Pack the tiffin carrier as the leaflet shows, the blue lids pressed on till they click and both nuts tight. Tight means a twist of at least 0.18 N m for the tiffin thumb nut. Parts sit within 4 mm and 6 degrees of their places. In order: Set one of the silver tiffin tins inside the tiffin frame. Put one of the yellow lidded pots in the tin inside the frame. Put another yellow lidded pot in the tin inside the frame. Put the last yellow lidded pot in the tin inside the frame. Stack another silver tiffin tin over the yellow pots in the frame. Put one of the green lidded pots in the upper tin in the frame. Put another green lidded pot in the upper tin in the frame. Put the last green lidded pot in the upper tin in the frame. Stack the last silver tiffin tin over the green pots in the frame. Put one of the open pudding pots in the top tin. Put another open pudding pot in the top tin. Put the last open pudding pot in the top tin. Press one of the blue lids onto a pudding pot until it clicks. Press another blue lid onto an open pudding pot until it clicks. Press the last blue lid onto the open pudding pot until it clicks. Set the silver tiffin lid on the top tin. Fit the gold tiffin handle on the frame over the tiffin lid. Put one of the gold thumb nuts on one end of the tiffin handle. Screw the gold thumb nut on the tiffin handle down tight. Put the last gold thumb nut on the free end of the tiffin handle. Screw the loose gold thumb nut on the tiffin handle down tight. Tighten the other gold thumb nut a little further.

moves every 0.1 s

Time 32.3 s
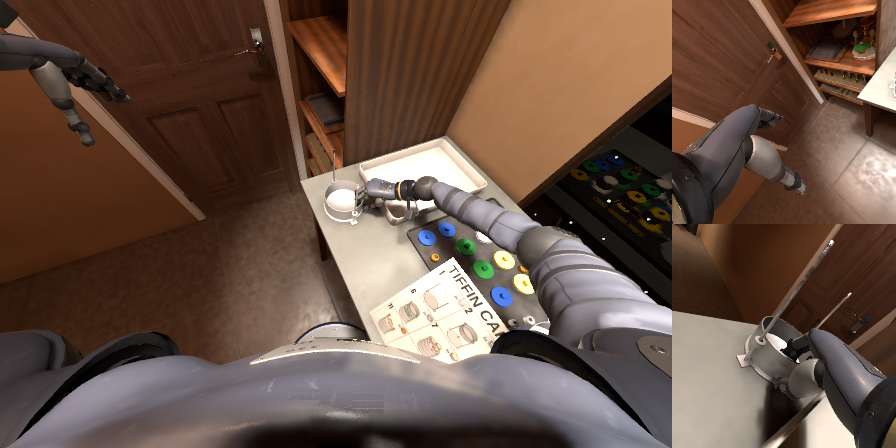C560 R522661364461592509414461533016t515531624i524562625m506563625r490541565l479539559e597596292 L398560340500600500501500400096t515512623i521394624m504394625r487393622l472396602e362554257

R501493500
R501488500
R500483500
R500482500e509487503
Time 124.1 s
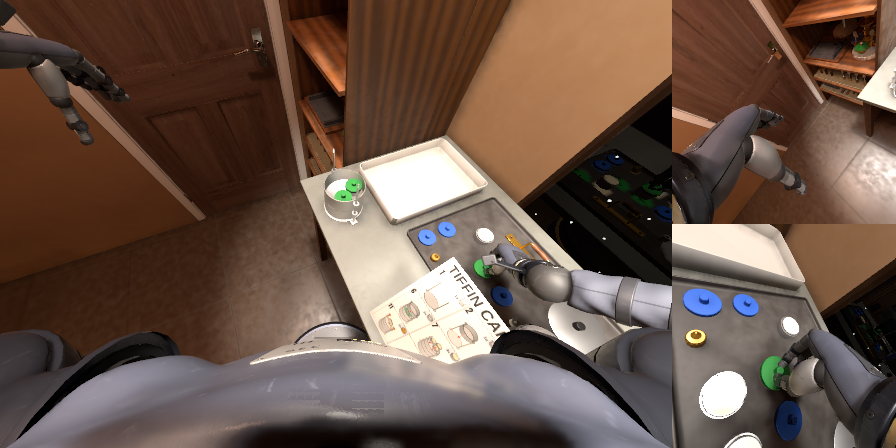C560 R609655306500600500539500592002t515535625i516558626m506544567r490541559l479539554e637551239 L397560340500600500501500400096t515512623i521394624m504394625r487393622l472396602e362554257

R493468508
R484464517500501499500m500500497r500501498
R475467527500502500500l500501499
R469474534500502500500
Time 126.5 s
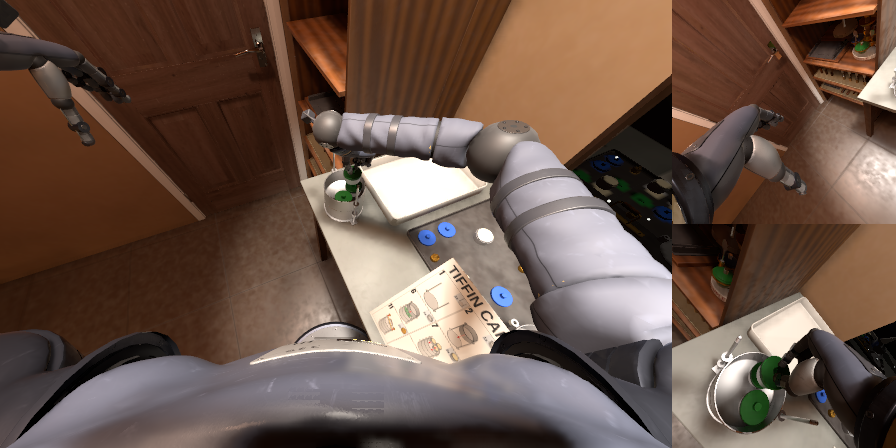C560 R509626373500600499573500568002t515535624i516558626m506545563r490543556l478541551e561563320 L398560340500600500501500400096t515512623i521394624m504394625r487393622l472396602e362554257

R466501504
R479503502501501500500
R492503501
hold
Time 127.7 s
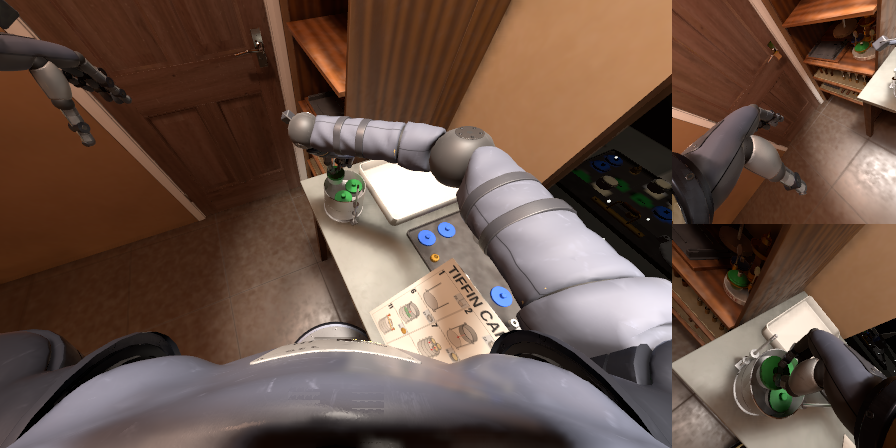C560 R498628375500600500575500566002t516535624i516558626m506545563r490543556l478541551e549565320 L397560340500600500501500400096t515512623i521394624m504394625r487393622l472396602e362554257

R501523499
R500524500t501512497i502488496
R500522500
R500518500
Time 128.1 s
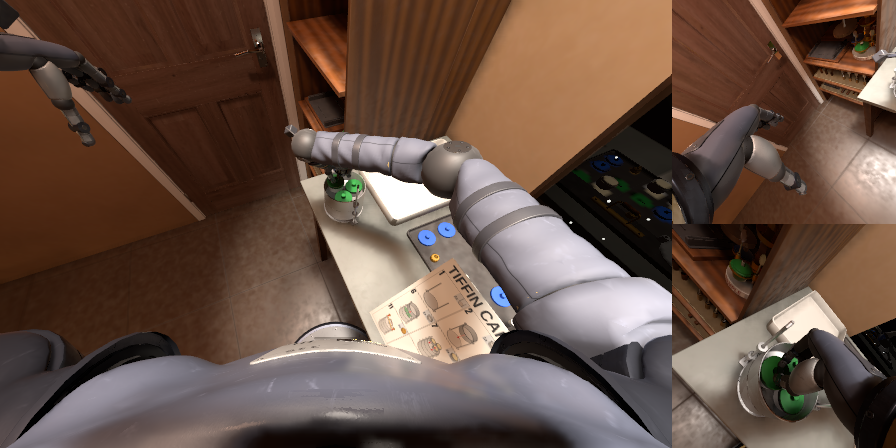C560 R499639375500600500575500566002t515535625i517558626m506545563r490543556l478541551e547570318 L398560340500600500501500400096t515512623i521394624m504394625r487393622l472396602e362554257

R500514499
R500510499e498510497
R501505500e499508498
hold
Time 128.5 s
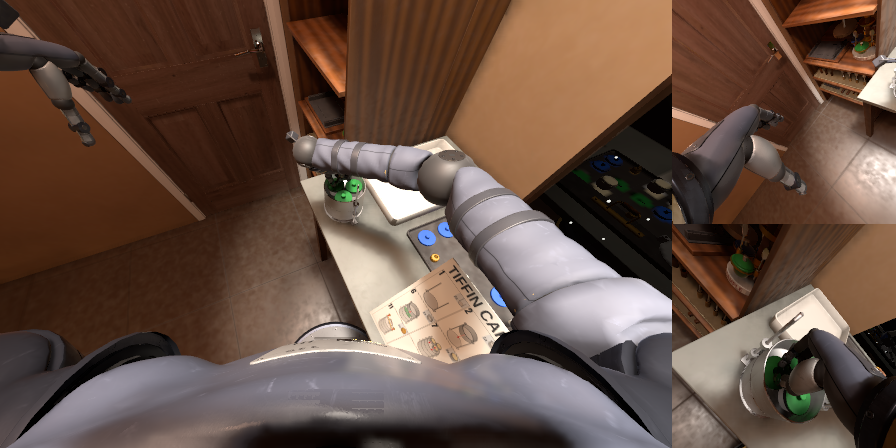C560 R499643375500600500575500566002t515535625i517558626m506545563r490543556l478541551e546574317 L398560340500600500501500400096t515512623i521394624m504394625r487393622l472396602e362554257

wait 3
Rt501506498i501494498
Rt500499500i500499500
Rt500498500i500502500
Rt500498500i500503500
Rt500497500i499504500
Rt500493500i499508500m500500502r500499502l500499501
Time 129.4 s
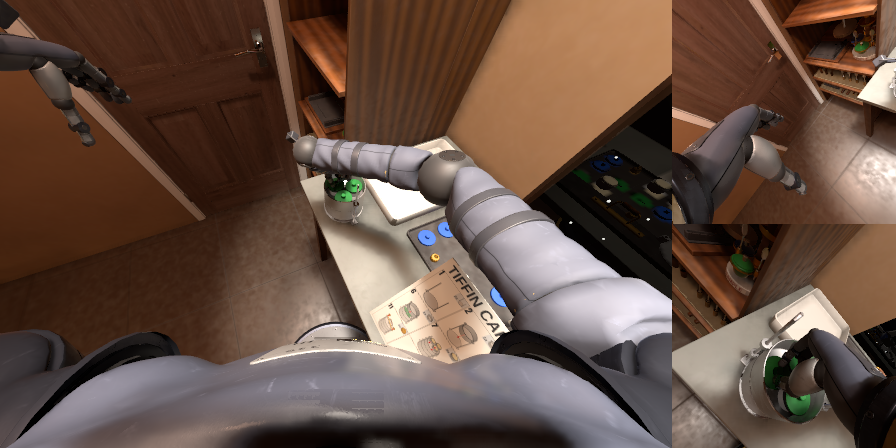C560 R499642375500600500575500566006t515532625i517561626m506545563r490543556l478541551e546574317 L398560340500600500501500400096t515512623i521394624m504394625r487393622l472396602e362554257

Rt500494500i498508500m500499506r500500504l501497503
Rt500497499i498507499m500499504r500499504l501498505
Ri498504499m500499507r500498507l501499503
Ri499501500l500500502
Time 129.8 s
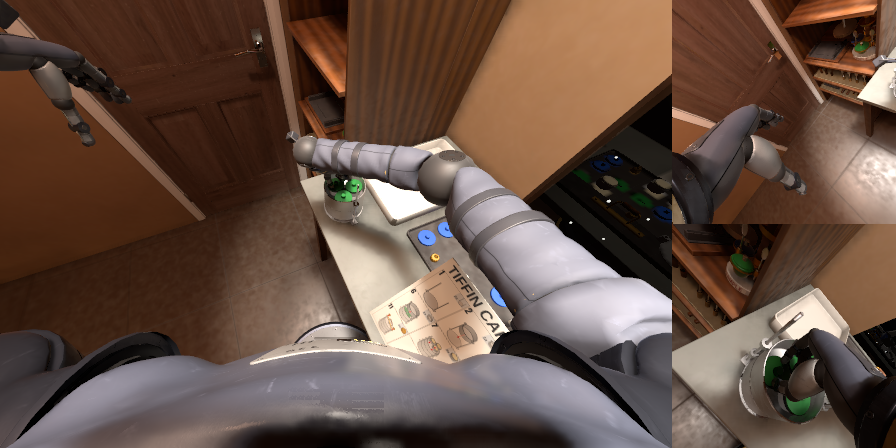C560 R499643375500600500575500566015t515527624i515569625m506544568r490542561l479539555e546574317 L398560340500600500501500400096t515512623i521394624m504394625r487393622l472396602e362554257

Ri500498500m500500505r500499504l500500502
Rr500500502
R500496500i501496500m500500502
R500491500i500498500r500500501l501500502
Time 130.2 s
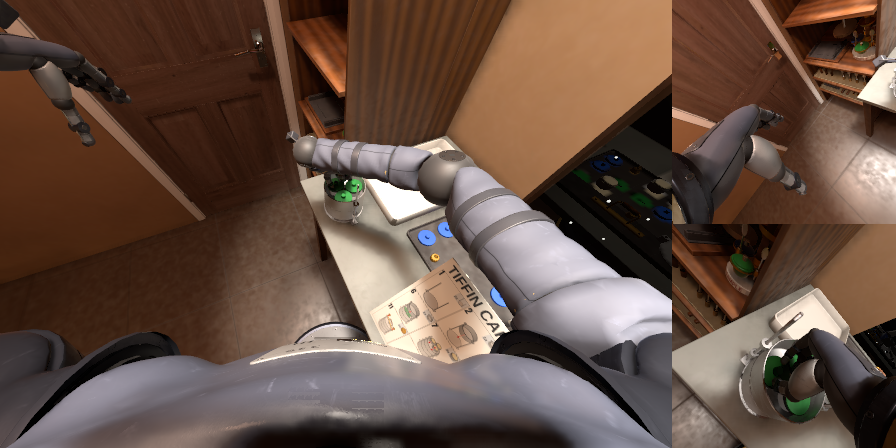C560 R499642375500600500575500566013t515528624i515568625m507544573r490540565l478539557e547574317 L398560340500600500501500400096t515512623i521394624m504394625r487393622l472396602e362554257

R500485500
R500482500
R500484500l500500501
hold
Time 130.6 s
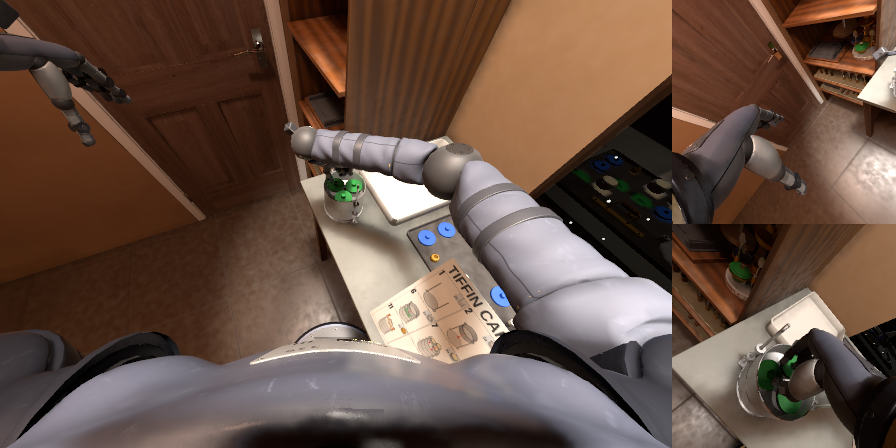C560 R499636375500600500575500566013t515527624i515567625m507543574r490540566l479539559e548571318 L398560340500600500501500400096t515512623i521394624m504394625r487393622l472396602e362554257

hold
hold
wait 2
Rt500496502i500506502m499500505
Rt500484503i500519503m499501520
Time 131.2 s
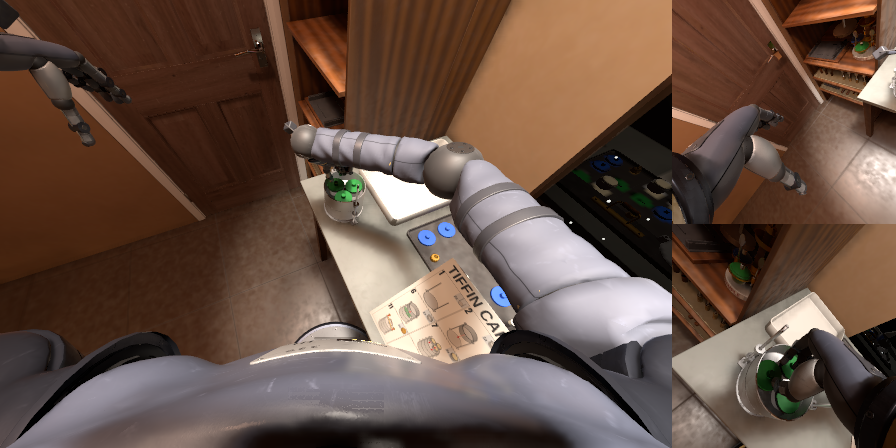C560 R499635375500600500575500566013t515527624i515567625m507543574r490540566l478539559e548571318 L398560340500600500501500400096t515512623i521394624m504394625r487393622l472396602e362554257

Rt500471501i505530501m497528544
Rt500467498i506529498m498553546
Rt500475496i506521496m501555529
Ri505510497m503539508
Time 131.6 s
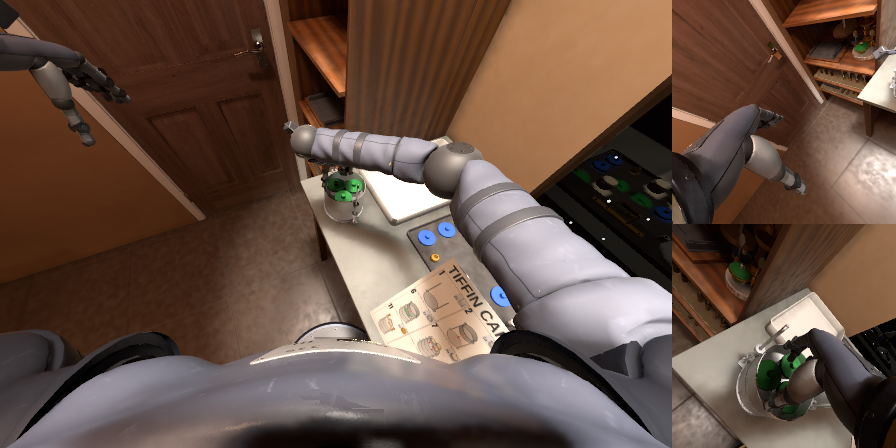C560 R499635375500600500575500566086t515493624i520601626m504588625r490540566l478539559e548571318 L398560340500600500501500400096t515512623i521394624m504394625r487393622l472396602e362554257

Rm502518500
hold
Ri501501500m500503500
R502497500t500510501i500491501m500495500
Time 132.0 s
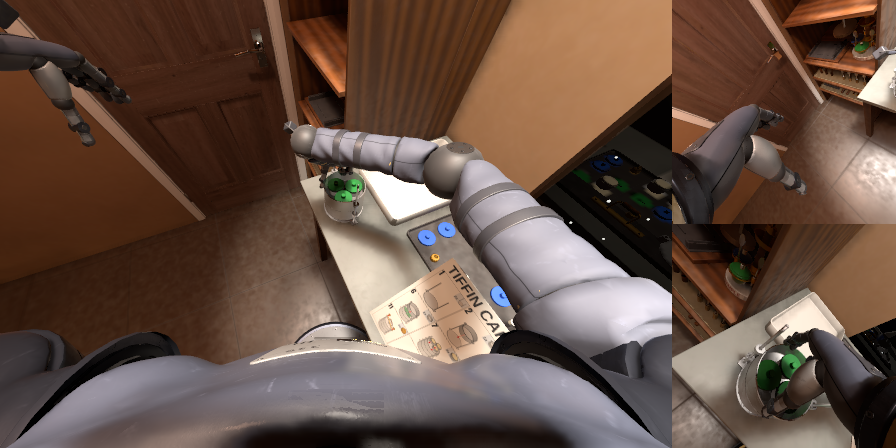C560 R499635375500600500575500566096t515488623i524606624m506606625r490540566l478539559e548571318 L398560340500600500501500400096t515512623i521394624m504394625r487393622l472396602e362554257

R506489502t500517501i500484501m500488500
R513480506500498500500t500516501
R527476512501495499500t500513500i500489500m500488500
R540478515501493499500t500514500i500488500m500488500e539485503
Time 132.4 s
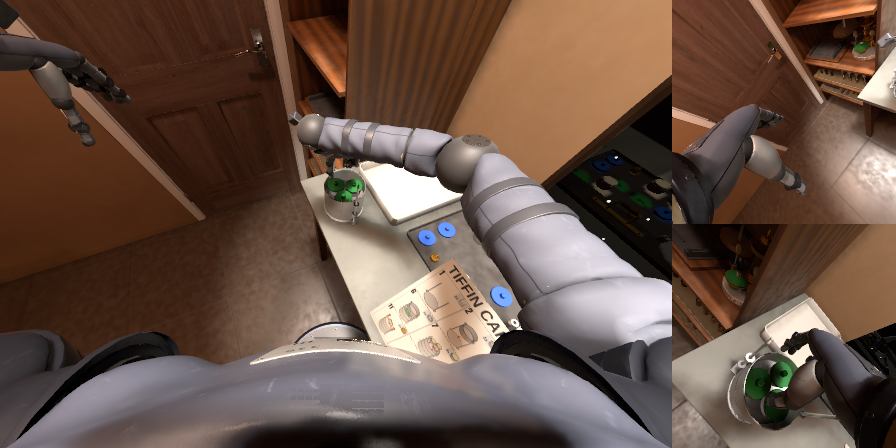C560 R505628378501600501573499569071t515506624i523589625m506593625r490540566l478539559e555567319 L398560340500600500501500400096t515512623i521394624m504394625r487393622l472396602e362554257

R549482515501491499500t500514500i500488500m500488500e549484499
R552486512502488499500t500513500i500488500m500488500e553487495
R554489508502486499500t500509500i500490500m500488500e558488489
R554492503503485499500t500502500i500495500m500489500e557490485
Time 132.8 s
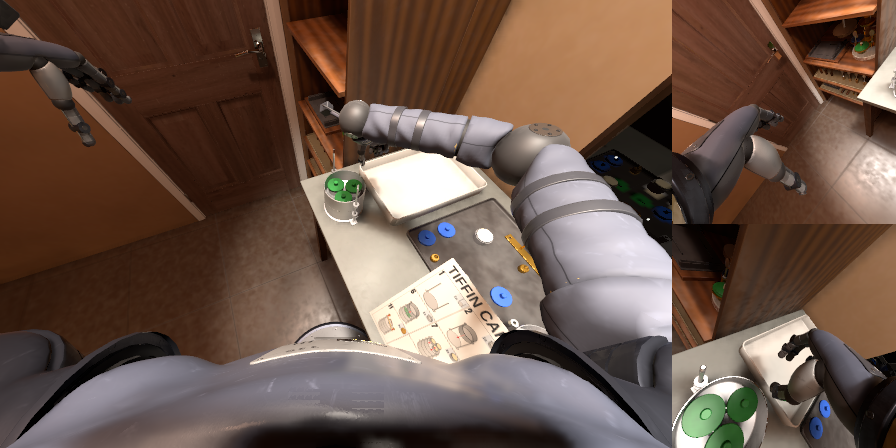C560 R526622383502600503560496580040t515521624i523574625m506578626r490540566l478539559e577562317 L397560340500600500501500400096t515512623i521394624m504394625r487393622l472396602e362554257

R555493499503484499500t500502500i500496500m500495500e561491477
R554496493503483499500t500499500i500499500m500499500e560493471
R553498487503482499500t501508498i500494499m500497498r500500499l500501499e557494466
R551500482504481499500t500501500i500499500m500498500r500499500l501500500e555495460
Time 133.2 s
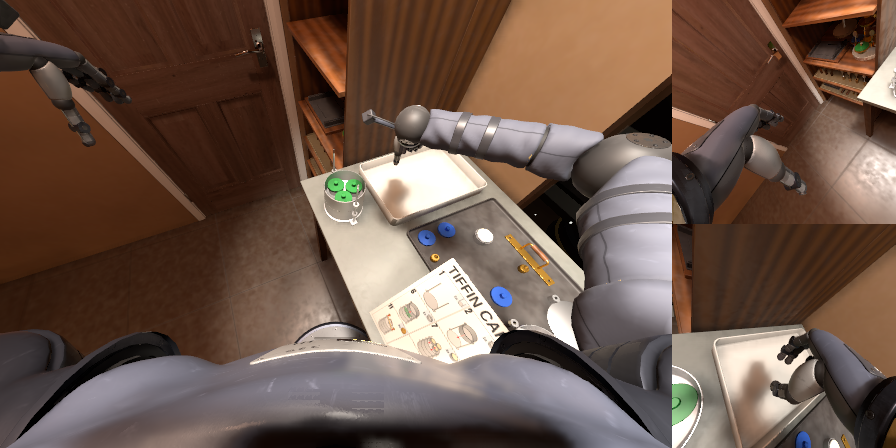C560 R546620381502600508541492591035t515522624i523571625m506573626r490540566l478539559e602558306 L398560340500600500501500400096t515512623i521394624m504394625r487393622l472396602e362554257

R548501478504481499500t501506499i500497499m500496499r500500499e552495455
R546501474503481500500t500497501i500502501m500501501r500500501e548493450
R545502470503482500500i500502500m500501500l500500501
R544503466504482500500m500501501
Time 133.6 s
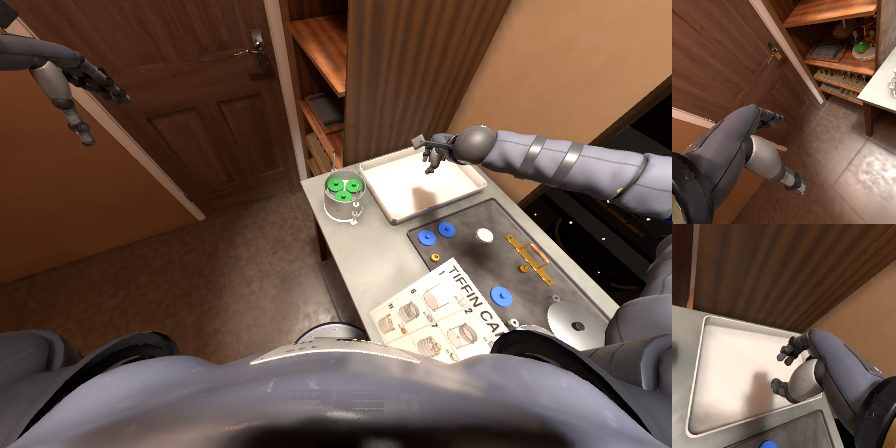C560 R569621370500599514511486598031t515524624i523570625m506570625r490540566l479539559e623556285 L398560340500600500501500400096t515512623i521394624m504394625r487393622l472396602e362554257

R541504462503482501500
R539503460503482501500
R537504459503483501500
R534505458502485501500
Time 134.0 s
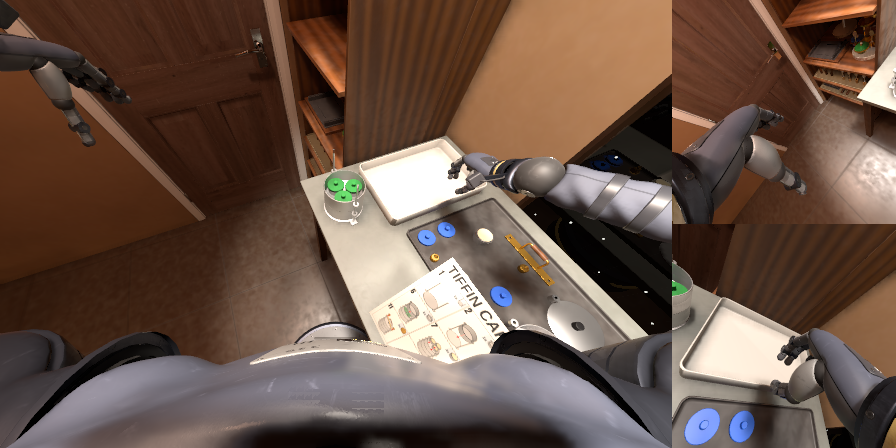C559 R586622353495598518485481597033t515523624i523571625m506570626r490540567l479539560e635553259 L397560340500600500501500400096t515512623i521394624m504394625r487393622l472396602e362554257

R529505462502487502500
R525505466502488501500
R522504468501490501500
R519504471501491501500
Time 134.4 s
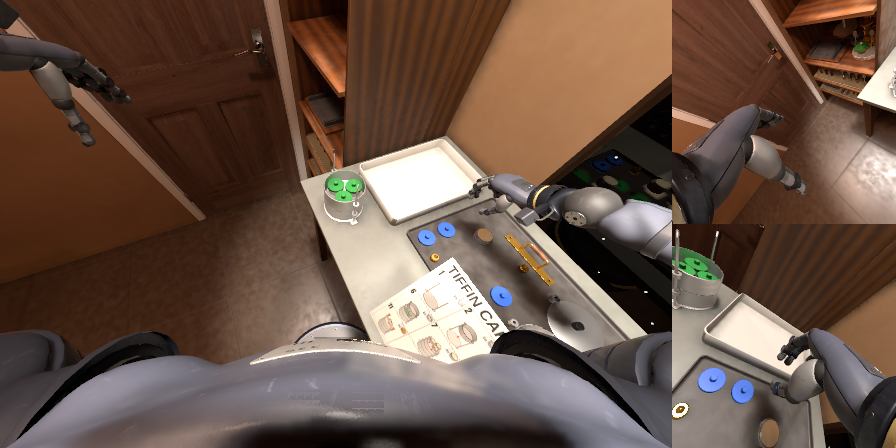C560 R597624338490598520469478593033t515523624i523571625m506570626r490540567l479539560e637550239 L397560340500600500501500400096t515512623i521394624m504394625r487393622l472396602e362554257

R517504473501492501500
R517504473501492500500e498501471 Le501500500
R519504467501491500500e495509463 Le500500499
R520504460502490501500e491516456
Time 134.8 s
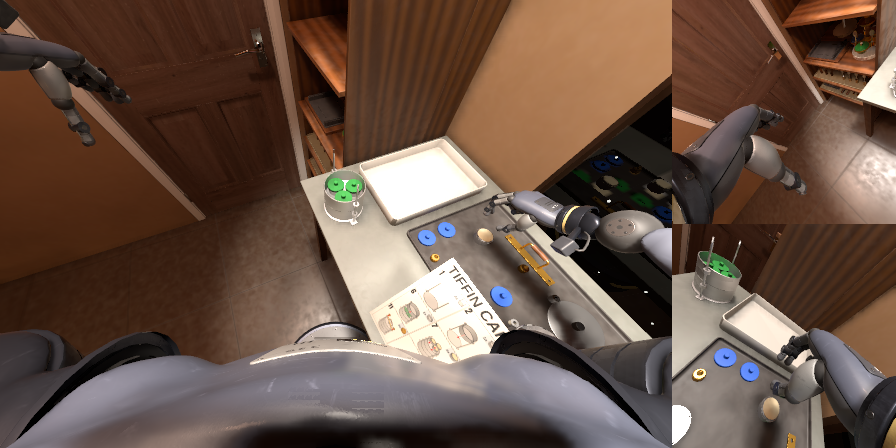C560 R605626325487597520459477588033t515523624i523571625m506570626r490540567l479539560e636550226 L398560340500600500501500400096t515512623i521394624m504394625r487393622l472396602e362554257

R522506454502490502500
R522507451501489502500
R522508450501489501500
R522508450501490501500
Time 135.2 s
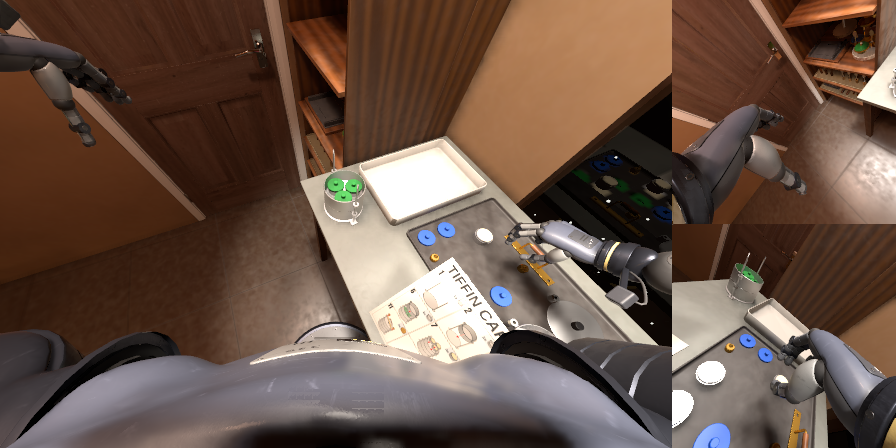C559 R614629305482596520447473580033t515523624i523571625m506570626r490540567l479539560e630558206 L397560340500600500501500400096t515512623i521394624m504394625r487393622l472396602e362554257

R521509450501491501500
R521509449500491501500
R520510448500492501500
R520511448500493501500
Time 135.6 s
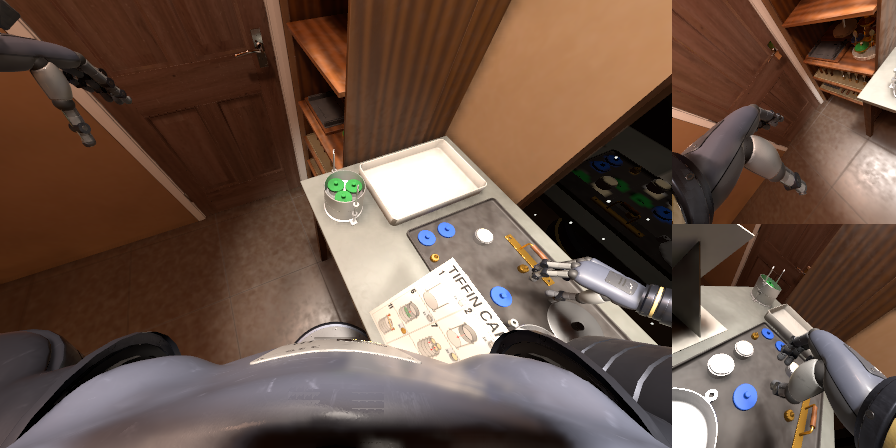C560 R622632284478595520438470573033t515523624i523571625m506570626r490540567l479539560e622563193 L397560340500600500501500400096t515512623i521394624m504394625r487393622l472396602e362554257

R519512448500493500500
R519512448500493500500
R518514449499494500500
R517516449499495500500
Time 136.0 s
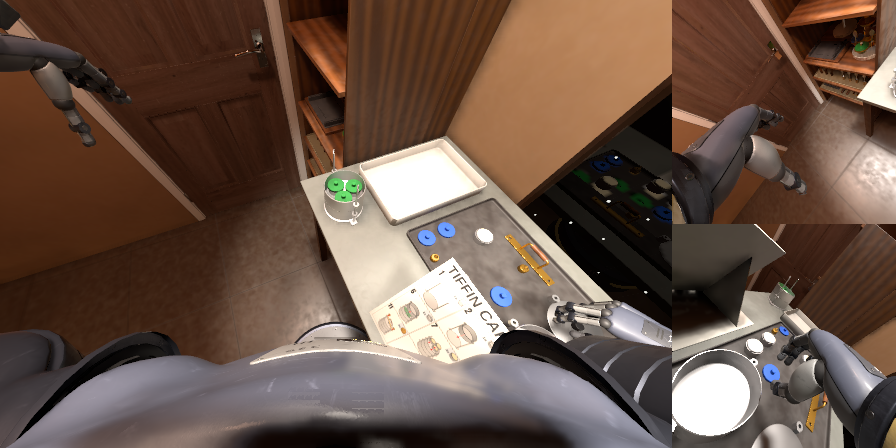C560 R629638262475595520432468566033t515523624i523571625m506570626r490540567l479539560e616565186 L398560340500600500501500400096t515512623i521394624m504394625r487393622l472396602e362554257

R516518451499495500500
R515521455499495500500
R511523466
R507522481499498500500e503508506
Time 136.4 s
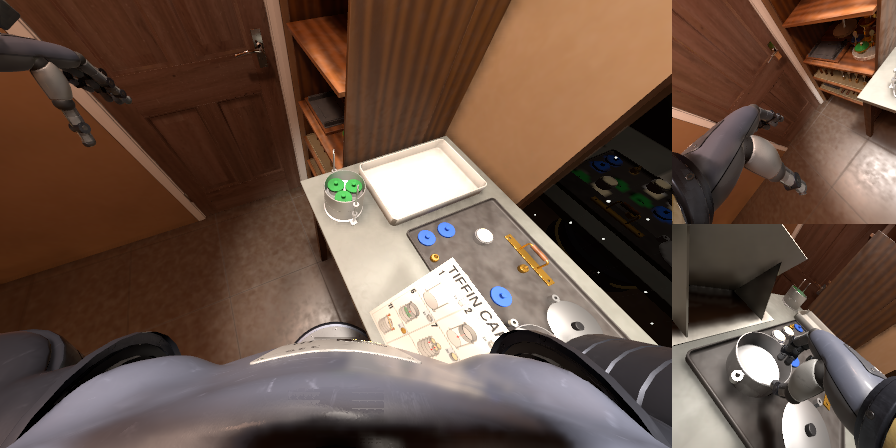C559 R635646244473595518429468562033t515523624i523571625m506570626r490540567l479539560e614568185 L398560340500600500501500400096t515512623i521394624m504394625r487393622l472396602e362554257

R503515492
R501506498
hold
hold
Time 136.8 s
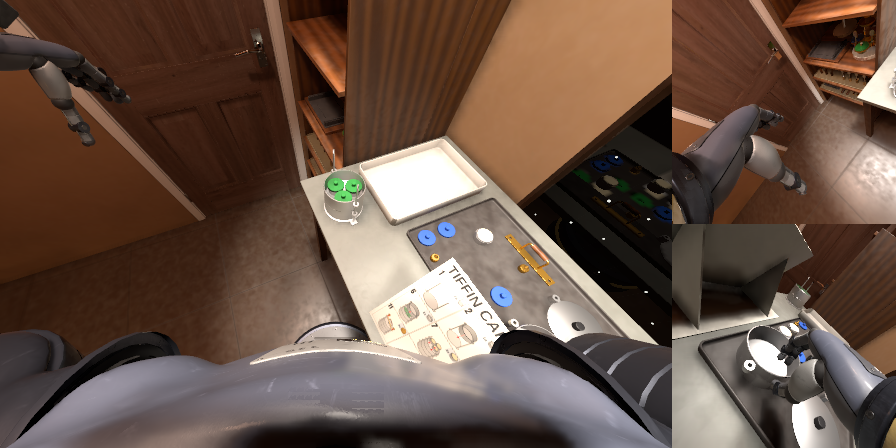C560 R636650241473595517428468562033t515523624i523571625m506570626r490540567l479539560e615570186 L397560340500600500501500400096t515512623i521394624m504394625r487393622l472396602e362554257

hold
hold
R500509501t500505500i500496500m500494499
R499517501
